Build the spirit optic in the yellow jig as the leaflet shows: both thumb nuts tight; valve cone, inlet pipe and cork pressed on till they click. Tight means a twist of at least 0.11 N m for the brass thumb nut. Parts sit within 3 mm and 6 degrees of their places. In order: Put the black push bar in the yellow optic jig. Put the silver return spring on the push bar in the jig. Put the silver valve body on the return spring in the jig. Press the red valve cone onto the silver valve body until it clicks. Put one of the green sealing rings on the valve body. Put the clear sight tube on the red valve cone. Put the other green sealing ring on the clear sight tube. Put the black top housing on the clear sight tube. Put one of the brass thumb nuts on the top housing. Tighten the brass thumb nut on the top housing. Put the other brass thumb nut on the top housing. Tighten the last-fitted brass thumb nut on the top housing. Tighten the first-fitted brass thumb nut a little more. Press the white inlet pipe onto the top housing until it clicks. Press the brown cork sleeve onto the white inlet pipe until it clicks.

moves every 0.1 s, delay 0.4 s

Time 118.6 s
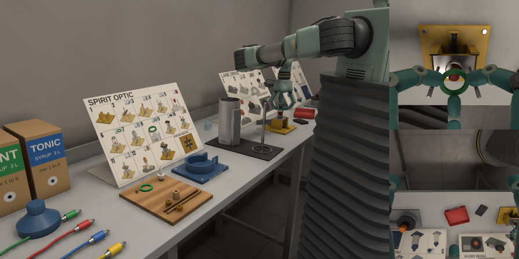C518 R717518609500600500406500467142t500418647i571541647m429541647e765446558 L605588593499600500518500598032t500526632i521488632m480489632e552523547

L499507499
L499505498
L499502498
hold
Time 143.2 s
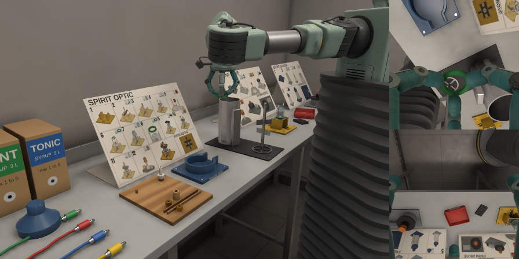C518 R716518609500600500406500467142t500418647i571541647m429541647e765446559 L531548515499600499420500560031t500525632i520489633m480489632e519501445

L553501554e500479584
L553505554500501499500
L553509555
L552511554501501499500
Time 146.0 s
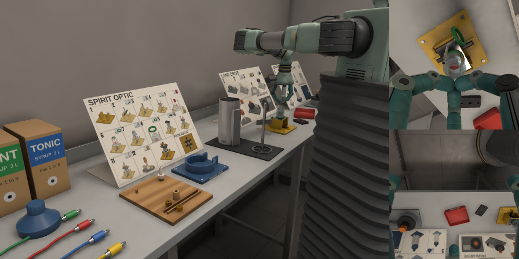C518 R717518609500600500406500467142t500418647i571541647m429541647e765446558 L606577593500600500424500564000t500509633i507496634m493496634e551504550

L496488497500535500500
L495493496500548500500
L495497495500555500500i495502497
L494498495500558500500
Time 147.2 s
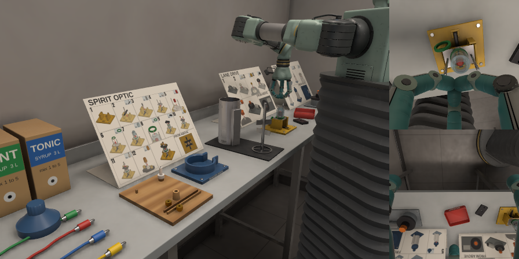C518 R717518609500600500406500467142t500418647i571541647m429541647e765446558 L602571591500600500553500585000t500508634i507497634m494497634e549492548

L494498496500560500500
L494499496500559500500
L494498496500556500500
L495499496500549500500
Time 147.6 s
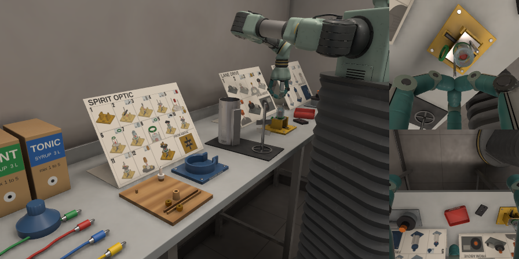C518 R717518609500600500406500467142t500418647i571541647m429541647e765446558 L600571590500600500596500529000t500508634i507497634m494497634e549488548

L496499496500538500500
L497499497500522500500
hold
hold
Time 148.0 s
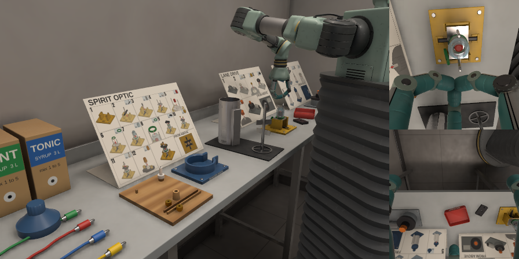C518 R717518609500600500406500467142t500418647i571541647m429541647e765446558 L598571589500600500593500462000t500508634i507497634m494497634e549485547

hold
hold
hold
L499499498
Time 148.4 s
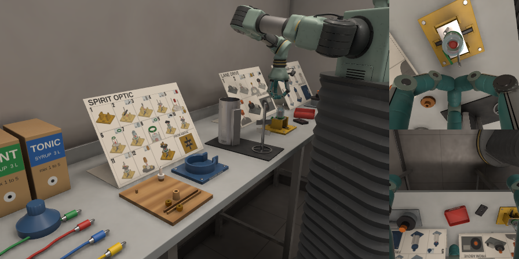C518 R717518609500600500406500467142t500418647i571541647m429541647e765446558 L597571589500600500584500445000t500508634i507497634m494497634e548484546

L498499497
hold
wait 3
Lt500503503i501499502m499499502
Lt500522514i518489513m485491511
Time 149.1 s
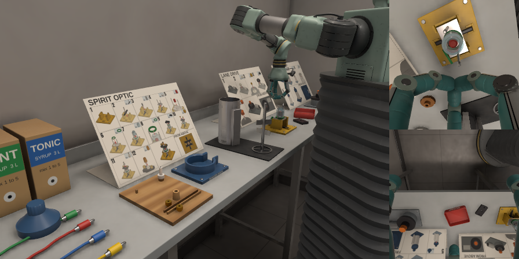C518 R717518609500600500406500467142t500418647i571541647m429541647e765446558 L597571589500600500584500445000t500508634i507497634m494497634e548484546

Lt500552517i544474517m455474517
Lt500563510i551470512m443467511
Lt500545502i541476503m458475504
Lt500528495i527484495m473484495
Lt500513496i517490495m486492495
hold
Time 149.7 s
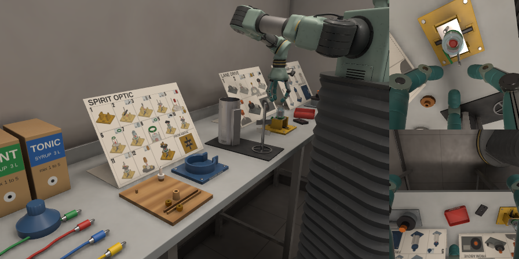C518 R717518609500600500406500467142t500418647i571541647m429541647e765446558 L597571589500600500584500445083t500553652i541476652m459476652e548484546

Lt500504499i501500499m499500499
Li497502501m503501501
Li497501501m503501501
Li497501501m503501501
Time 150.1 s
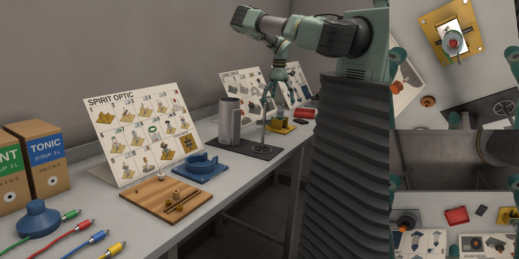C518 R717518609500600500406500467142t500418647i571541647m429541647e765446558 L597571589500600500584500445142t500581646i570460647m431460647e548484546

Li497501501m502502501
Lm502502501
Li498502501m502502501
Li498502501m503501501
Li498502501m503501501
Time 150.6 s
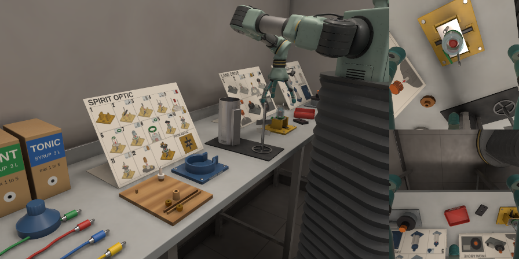C518 R717518609500600500406500467142t500418647i571541647m429541647e765446558 L597571589500600500584500445139t500583646i565462649m435463648e548484546

Li497501501m503501501
Li497501501m502502501
Li497501501m502502501
Li498502501m502502501
Li498502501m503501501
Li489507502m512507502
L500504498
L500510499500500499500i491505501m510506501
L500515499i493504499m507504499
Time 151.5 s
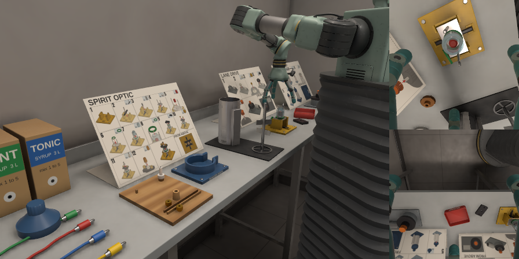C518 R717518609500600500406500467142t500418647i571541647m429541647e765446558 L597571589500600500584500445131t500583646i560466651m440466650e548484546

L499517499i495503499m506503499
L499518498i495503499m506503499
L499519498i494503498m506503498
L500518499i494503498m506503498
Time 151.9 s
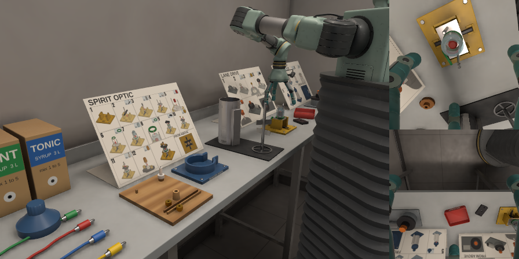C518 R717518609500600500406500467142t500418647i571541647m429541647e765446558 L597574589500600500584500445114t500583646i549472652m452473652e548486547

L500519499i494503498m505503498
L500518499i494503498m505503498
L500518498i494503497m505503497
L499512498
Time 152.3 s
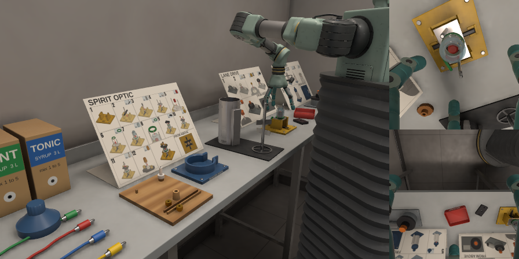C518 R717518609500600500406500467142t500418647i571541647m429541647e765446558 L597581589500600499584499445102t500583646i541476650m460477650e548491548

L499506498m502501499
L499501499
hold
hold
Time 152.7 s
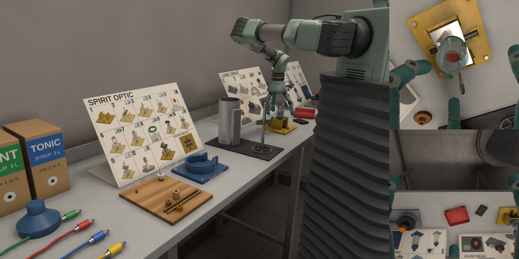C518 R717518609500600500406500467142t500418647i571541647m429541647e765446558 L597587589500600499584499445092t500583646i534480647m466480646e549495549

L500503499501501500500
L501508500501501501500
L500512500
L500513499
L500513498
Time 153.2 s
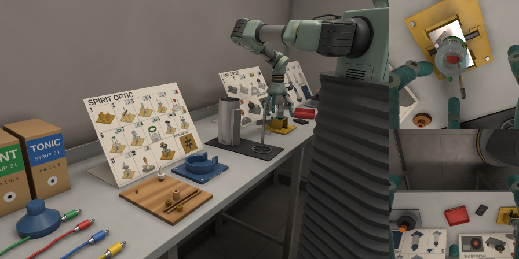C518 R717518609500600500406500467142t500418647i571541647m429541647e765446558 L597588589500600500584500445092t500583646i534480646m466480647e549496549

L500513498
L499513499
L499513499
L499509498
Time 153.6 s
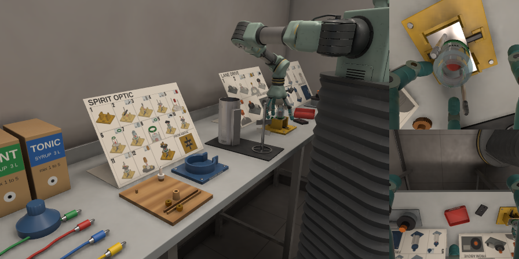C518 R717518609500600500406500467142t500418647i571541647m429541647e765446558 L597593589500600500583500445092t500583646i534480646m466480647e550499550

hold
hold
hold
Li499501500m502501500
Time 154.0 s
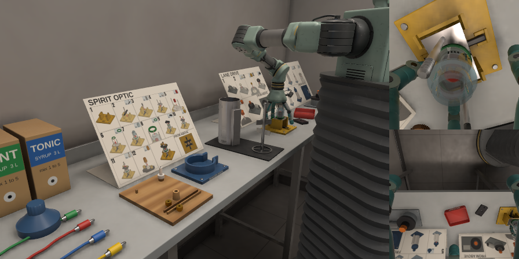C518 R717518609500600500406500467142t500418647i571541647m429541647e765446558 L597598589500600500583501445092t500583646i534480646m466480647e551502550

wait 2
Lm502501500
Li499501500
hold
Lm502501500
Li499501500
hold
Li499501500m502501500
Li499500500
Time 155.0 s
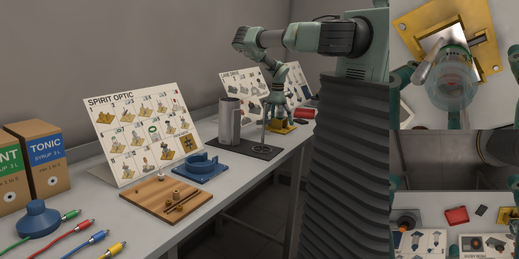C518 R717518609500600500406500467142t500418647i571541647m429541647e765446558 L597598589499600500583501445086t500583646i532482646m471483647e551503550

Li499500500
Li499500500m502501500
hold
Li499501500
Lm502501500
hold
Li499501500m501501500
hold
Li499501500
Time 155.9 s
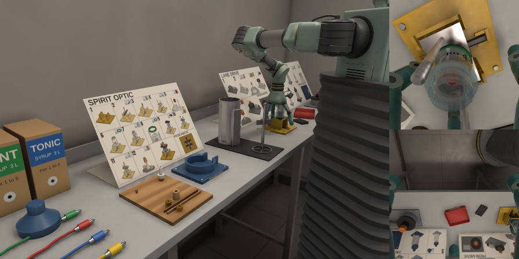C518 R717518609500600500406500467142t500418647i571541647m429541647e765446558 L597598589499600500583501445084t500583646i530483646m473484647e551503550

Li499500500
Li498500500
hold
hold
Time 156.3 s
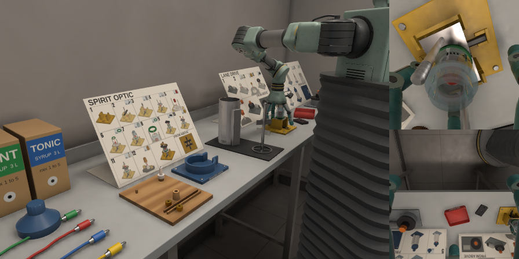C518 R717518609500600500406500467142t500418647i571541647m429541647e765446558 L597598589499600500583501445082t500583646i530483646m474485647e551503550

Lm502501500
Li499501500
Lm502500500
Lm502500500
hold
Lm502501500
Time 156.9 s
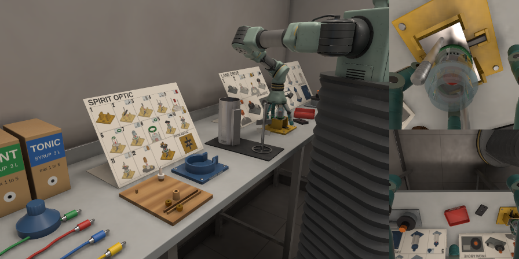C518 R717518609500600500406500467142t500418647i571541647m429541647e765446558 L597598589499600500583501445082t500583646i529483647m474485647e551503550

hold
Lm503502499
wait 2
L499496499
L498493500
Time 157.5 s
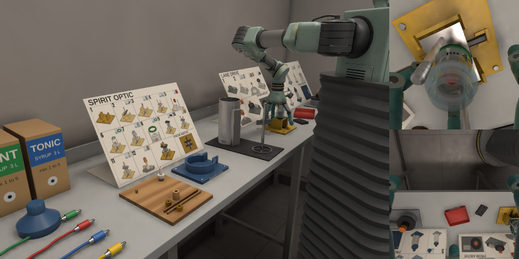C518 R717518609500600500406500467142t500418647i571541647m429541647e765446558 L597598589499600500583501445081t500583646i529484647m474485647e551503550

L496490502
L493489503
L491488502
L490486500
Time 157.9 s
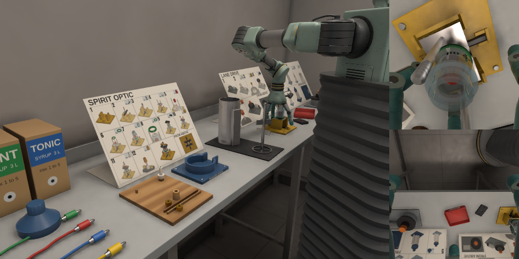C518 R717518609500600500406500467142t500418647i571541647m429541647e765446558 L597597589499600500583501445081t500583646i529484647m475486647e551502550

L489486495
L488486491
L487490486
L486494484
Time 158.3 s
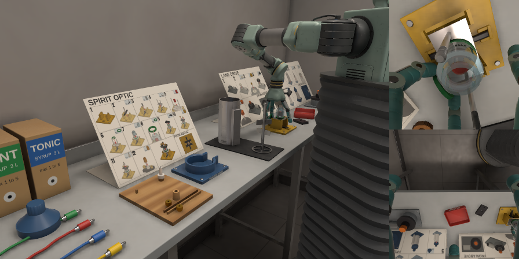C518 R717518609500600500406500467142t500418647i571541647m429541647e765446558 L595594590499600500583501445081t500583646i529484647m475486647e549499549

L486497483
L487498484
L490499488
hold
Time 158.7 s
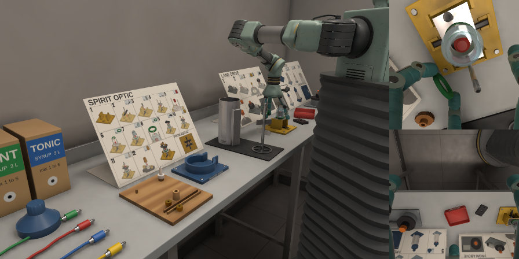C518 R717518609500600500406500467142t500418647i571541647m429541647e765446558 L591590587500600500583501445081t500583646i529484647m475486647e545496545

hold
hold
L496499490
L491500481
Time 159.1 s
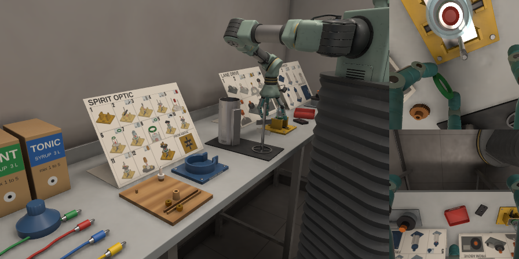C518 R717518609500600500406500467142t500418647i571541647m429541647e765446558 L587590583500600501583501445081t500583646i529484647m475486647e541496542

L485501472
L482502468
L481504467
L483507469
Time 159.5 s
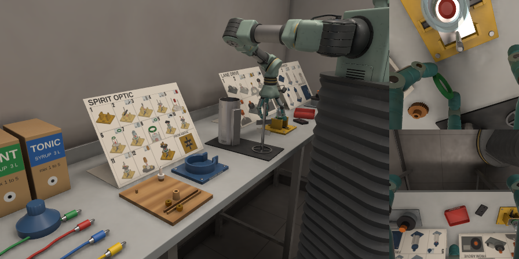C518 R717518609500600500406500467142t500418647i571541647m429541647e765446558 L585590579499600500583501445081t500583646i529484647m475486647e539495540

L487515476
L492523484
L497528492
L499528497
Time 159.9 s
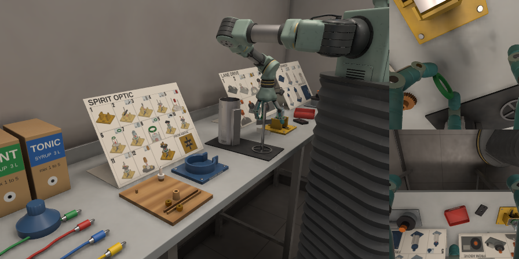C518 R717518609500600500406500467142t500418647i571541647m429541647e765446558 L579591570500600501583501445081t500583646i529484647m475486647e532496532

L500522499
L500515499
L502508498
L504504496
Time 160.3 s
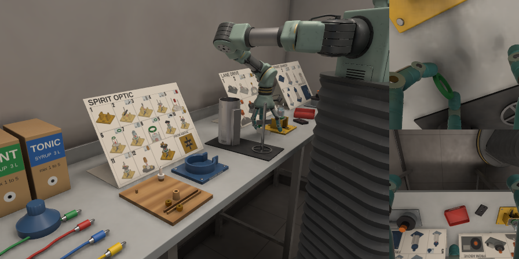C518 R717518609500600500406500467142t500418647i571541647m429541647e765446558 L577600566500600500583500445081t500583646i529484647m475486647e531502530

L506502495
L507502495
L507503495
L507503495
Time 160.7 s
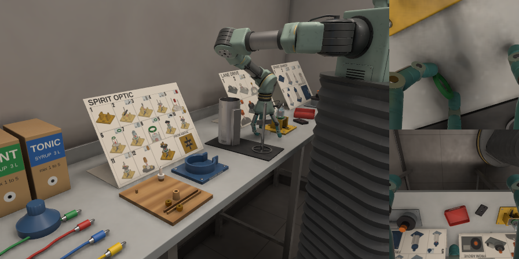C518 R717518609500600500406500467142t500418647i571541647m429541647e765446558 L578605566500600500583501444080t500583646i529484647m475486646e532505531

L506504495
L505504496
L503503497
hold
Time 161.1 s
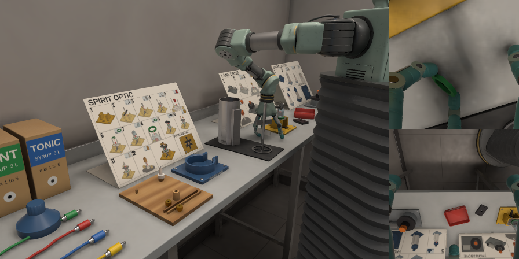C518 R717518609500600500406500467142t500418647i571541647m429541647e765446558 L581606564499600500583501445080t500583646i529484647m475487646e533506532

Lm500499500
Li500501500
hold
L500500498
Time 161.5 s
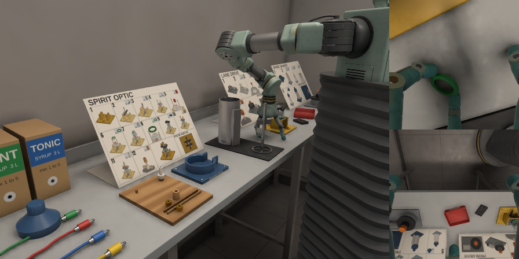C518 R717518609500600500406500467142t500418647i571541647m429541647e765446558 L582607564499600501583501445080t500583646i529483647m476486646e533507533

Lt500484500i501500500
Lt500479500i501500500
Lt500479499
Lt500481499
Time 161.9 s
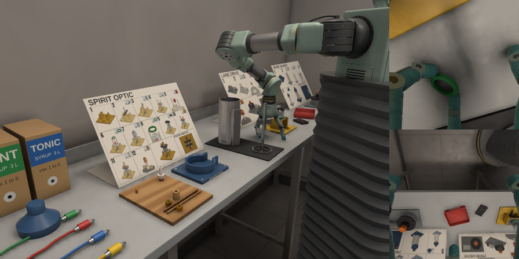C518 R717518609500600500406500467142t500418647i571541647m429541647e765446558 L582607564499600501583501445080t500583646i529483646m475486646e533507533

Lt500483500
Lt500485500
Lt500488500
Li507496500m487493500
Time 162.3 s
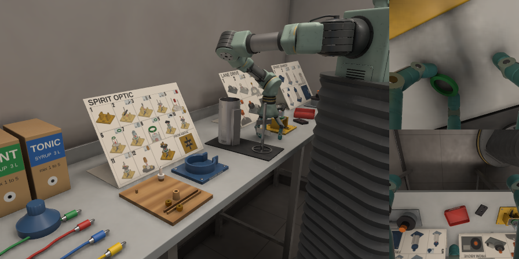C518 R717518609500600500406500467142t500418647i571541647m429541647e765446558 L582607564499600501583501445063t500556646i529483646m476486646e533507533

Li508495500m485492500
Li509495500m484491500
L499498499t500499500i506496500m488494500
L499493499i504498500m493496500
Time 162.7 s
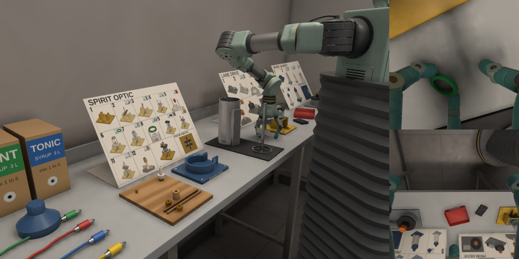C518 R717518609500600500406500467142t500418647i571541647m429541647e765446558 L582607564499600500583501445058t500542646i532482646m472483646e533507533

L499487499500501500500i501499500m498499500
L498483500500502500500i498501500m505502500
L496482502500504500500i497502500m506503500
L494484505500507499500m506503500
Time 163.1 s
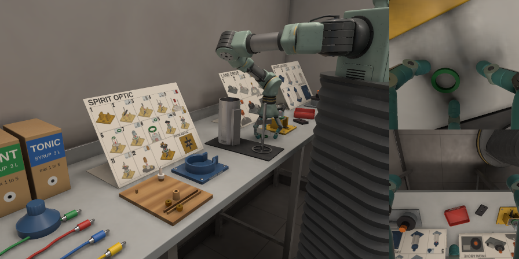C518 R717518609500600500406500467142t500418647i571541647m429541647e765446558 L582606564500600500583501445073t500541646i539478646m458476646e533507533

L493488506500507500500
L495493504500505500500
hold
hold
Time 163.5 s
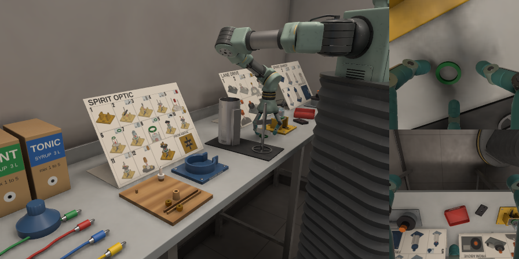C518 R717518609500600500406500467142t500418647i571541647m429541647e765446558 L581601565500600500581500441068t500541646i537479646m463479646e532503532

hold
Lt500502501i501500501m499499501
Lt500511503i509495503m491495503
Lt500525503i521488503m479488503
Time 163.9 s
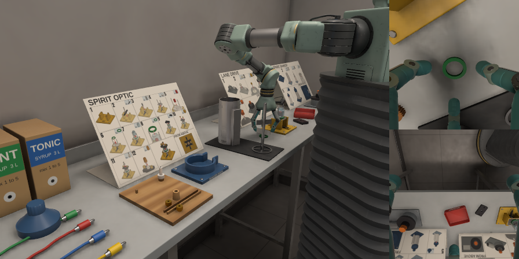C518 R717518609500600500406500467142t500418647i571541647m429541647e765446558 L579600566500600500578500437066t500541646i536479646m464479646e532501532

Lt500531501i530483500m472484501
Lt500531497i527484497m473484497
Lt500518497
Lt500509498
Lt500503499
hold
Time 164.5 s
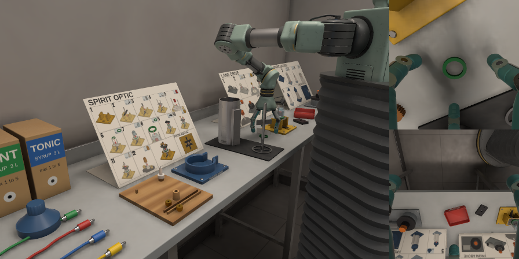C518 R717518609500600500406500467142t500418647i571541647m429541647e765446558 L580600566500600500578500437120t500568650i559466649m442466650e532501532

Lt500495500i497502500m503502500
Lt500484504i486508504m514509504
Lt500478506i481511506m519511506
Lt500479504i481511504m519511504
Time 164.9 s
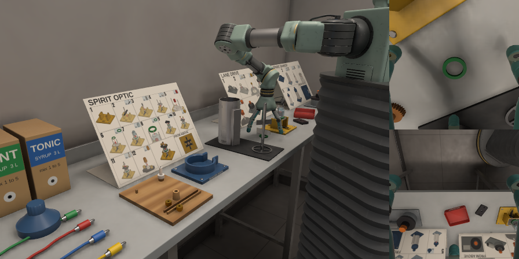C518 R717518609500600500406500467142t500418647i571541647m429541647e765446558 L580600566500600500578500437142t500582647i571459646m430459646e532501532

Lt500485502i483510502m518510502
Lt500491500i488507500
Lt500492499i490506499m510506499
Lt500492499i491505499m508505499
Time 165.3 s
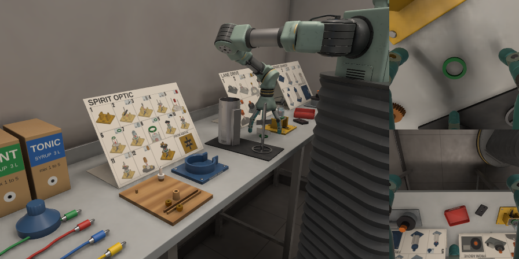C518 R717518609500600500406500467142t500418647i571541647m429541647e765446558 L580600566500600500578500437115t500565651i558467651m443467651e532501532

Lt500490498i492504498m507504498
Lt500489497i493504498m506504498
Lt500489496i495503497m505503497
Li495503497m505503497
